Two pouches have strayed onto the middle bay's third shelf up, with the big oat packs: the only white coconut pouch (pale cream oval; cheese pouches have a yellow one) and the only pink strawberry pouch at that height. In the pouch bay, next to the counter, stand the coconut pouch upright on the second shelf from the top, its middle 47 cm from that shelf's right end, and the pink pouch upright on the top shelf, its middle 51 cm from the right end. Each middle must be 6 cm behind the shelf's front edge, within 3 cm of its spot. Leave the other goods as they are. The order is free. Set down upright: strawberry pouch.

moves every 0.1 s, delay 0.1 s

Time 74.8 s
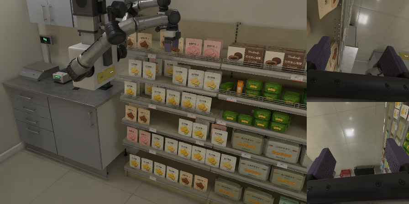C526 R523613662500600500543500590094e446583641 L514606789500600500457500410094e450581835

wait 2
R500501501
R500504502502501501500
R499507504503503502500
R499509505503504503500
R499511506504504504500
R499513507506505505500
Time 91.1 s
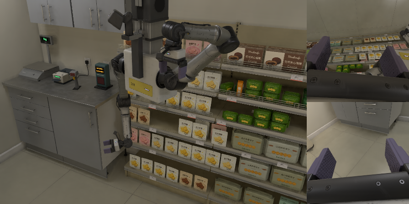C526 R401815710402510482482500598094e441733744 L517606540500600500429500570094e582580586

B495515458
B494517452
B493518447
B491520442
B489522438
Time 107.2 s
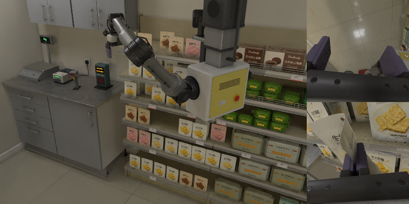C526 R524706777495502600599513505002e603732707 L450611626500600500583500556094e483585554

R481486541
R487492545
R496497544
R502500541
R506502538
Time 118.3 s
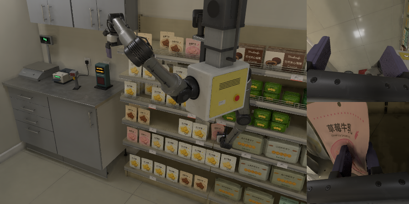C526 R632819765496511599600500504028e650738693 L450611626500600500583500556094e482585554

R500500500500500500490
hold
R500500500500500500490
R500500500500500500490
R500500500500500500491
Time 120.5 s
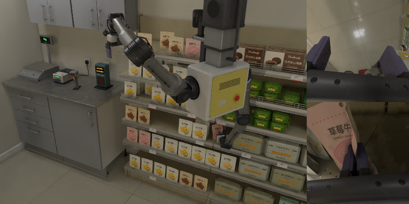C526 R632819765496510599600501504004e650738693 L450611626500600500583500556094e482585554

hold
hold
R501497498499500499500
R501495495
R503495482
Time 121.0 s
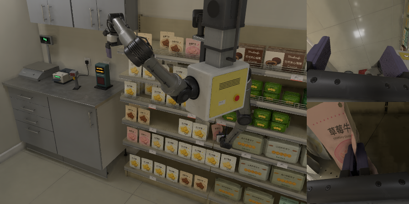C526 R632818765496511599600500504003e652738692 L450611626500600500583500556094e482585554

R503497469
R504499460
R504500460
R503499460
R503498459
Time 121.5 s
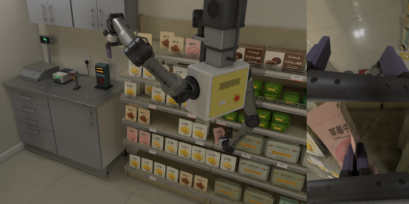C526 R633817747496511599600500504003e662737683 L450611626500600500583500556094e482585554

R504496457
R504493456
R504491455
R504490457
R502493473
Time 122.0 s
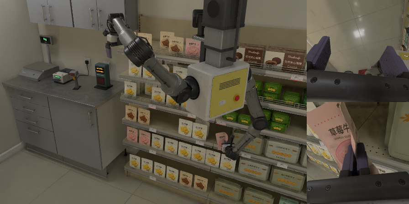C526 R634814723496512599600500504003e670735671 L450611626500600500583500556094e482585554

R501497491
hold
hold
hold
hold
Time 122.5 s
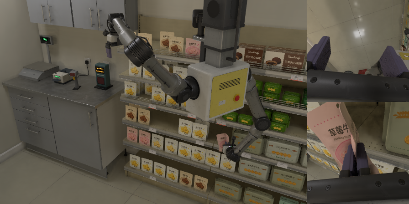C526 R635812719496511599600500504003e672734667 L450611626500600500583500556094e482585554

hold
hold
R498497501
R487482506
R475465511
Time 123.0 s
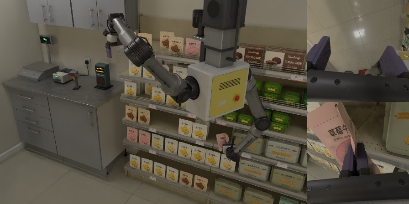C526 R634811719496511599600499504003e672734667 L450611626500600500583500556094e482585554

R469456515501499500500
R469455515
R469456514e509494511
R469456514e505496511
R468456515e501498510
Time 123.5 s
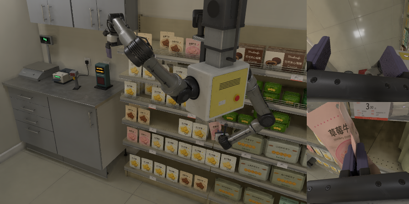C526 R618788727495511599600499505003e680729671 L450611626500600500583500556094e482585554

R468456514
R469456514
R469456514
R469455514
R469455514
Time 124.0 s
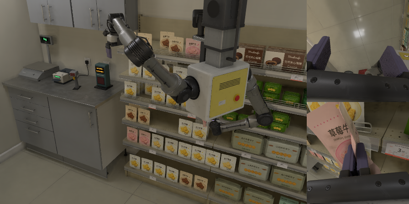C526 R601765736495511599600499505003e679729675 L450611626500600500583500556094e482585554

R469456514e482508513
R469456515e478510515
R469456515e475511514
R469456514e471511514
R469456514e467510515
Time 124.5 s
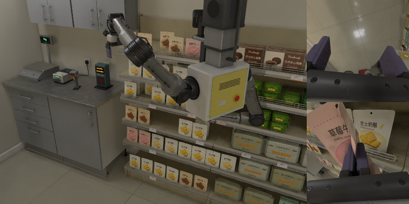C526 R585741744495511599600499505003e669734682 L450611626500600500583500556094e483585554

R469456514e464509517
R469456514e461508518
R469456514e457506519
R469456514e455503521
R469456514
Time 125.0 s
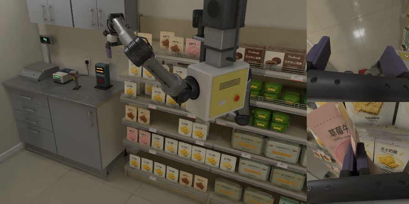C526 R569717752495511599600499505003e649739692 L450611626500600500583500556094e483585554

R469456514
R469456514
R469456514
R469455514
R469456514
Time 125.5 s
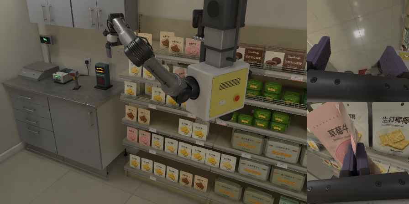C526 R552693761495511599600499505003e623736705 L450611626500600500583500556094e483585554

R469456514501500501500
R469456514
R470456514
R469456514
R469456514
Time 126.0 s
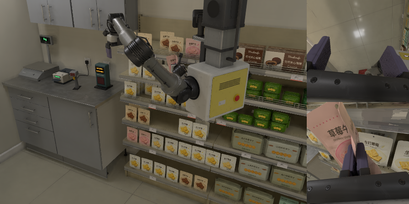C526 R536670769495510599600500505003e598724717 L450611626500600500583500556094e483585554

R469456514
R469456514
R469456514
R470456514
R471460518
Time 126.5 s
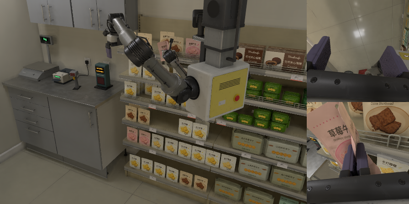C526 R520646778495510599600500505003e578704726 L450611626500600500583500556094e483585554

R473466524
R477476534
R483486543
R491494547
R498498546
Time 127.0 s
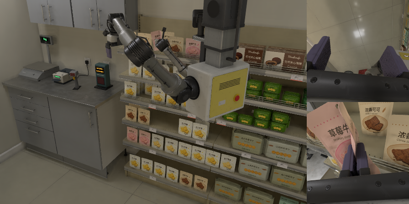C526 R508632795496510599600500504003e568684731 L450611626500600500583500556094e483585554

R503500544
R507502542
R507509534
R505517523
R503527512
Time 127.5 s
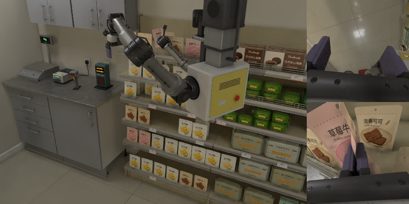C526 R511633815495510599600500505003e572675737 L450611626500600500583500556094e482585554

R502531504
R501526501
R500519500
R499510500
hold
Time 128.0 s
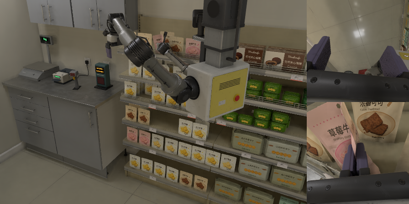C526 R511646817495510599600500505003e575683737 L450611626500600500583500556094e482585554

hold
hold
hold
R500500500500500500539
hold
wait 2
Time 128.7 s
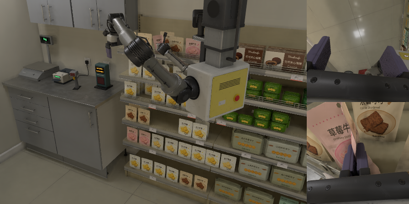C526 R511646817495510599600500505003e575683737 L450611626500600500583500556094e483585554

hold
hold
hold
hold
R500500499
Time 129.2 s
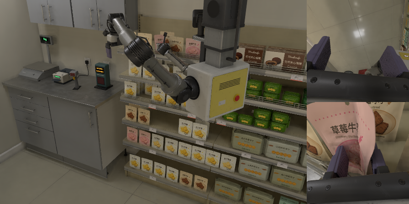C526 R511646817495510599600500505042e575683737 L450611626500600500583500556094e483585554

R501499489
R503498476
R503498468e498517490
R503498466500500500508
R504498462
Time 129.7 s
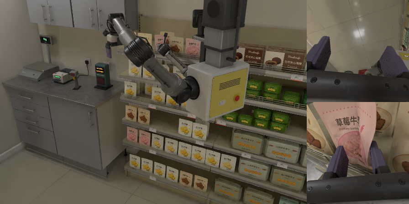C526 R512646809495510599600500505042e575688735 L450611626500600500583500556094e483585554

R505499456500501500540
R504500452500501500540
R504500453500500500540
R503499469500500500540
R501500488499500500533
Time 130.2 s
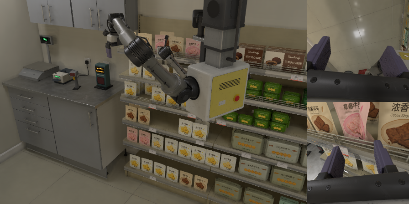C526 R513645785495510599600500505061e574697728 L450611626500600500583500556094e483585554

R500500499
hold
hold
hold
hold
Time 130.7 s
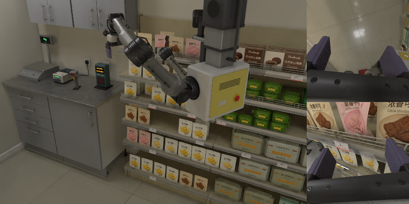C526 R513645782495511599600500505094e573697727 L450611626500600500583500556094e483585554

hold
hold
hold
hold
hold
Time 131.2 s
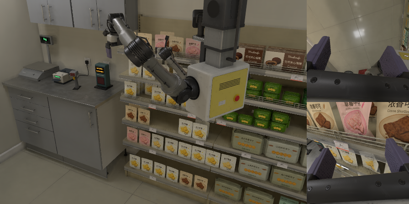C526 R513645782495511599600500505094e573697727 L450611626500600500583500556094e483585554

hold
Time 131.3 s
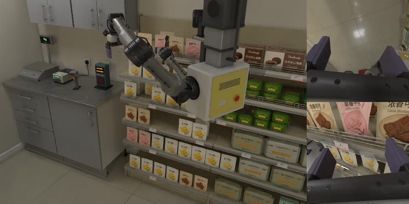C526 R513645782495511599600500505094e573697727 L450611626500600500583500556094e483585554

hold
hold
hold
hold
hold
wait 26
done
